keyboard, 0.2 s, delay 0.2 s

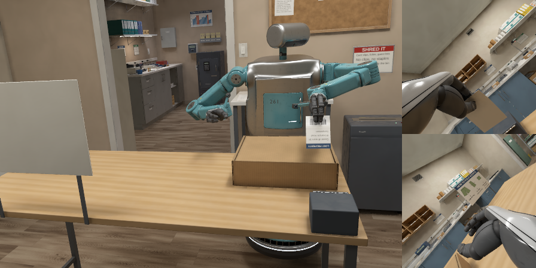R 65 332 1450, 34 0 -94, -94 0 -34, 30, tips 15 24 124, 21 69 126, 4 69 125. L 371 283 1102, -19 65 -74, 15 76 63, 0, tips 15 -42 123, 20 -53 124, 4 -55 124. Base. Camera 536, -2 27 96, 100 7 0

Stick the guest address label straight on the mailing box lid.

R> x1 B 3 0 0.0
